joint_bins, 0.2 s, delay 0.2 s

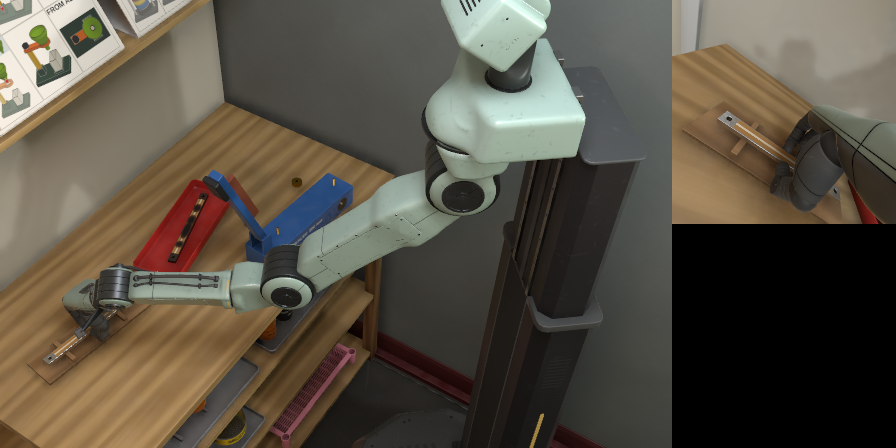R joints 11 40 47 -26 -57 45, 798 -194 13, 1 -1 -100, 68 -73 2, 6, tips 23 37 128, 24 72 130, 8 52 84, -13 48 74. Torso joints 690. Base. Camera 405 981 1531, -8 -68 -73, -99 12 0

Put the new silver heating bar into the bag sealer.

128 127 133 129 125 126 0 128 128 128 128 128 128 128 128 127 128 128 127 128 128 128 128
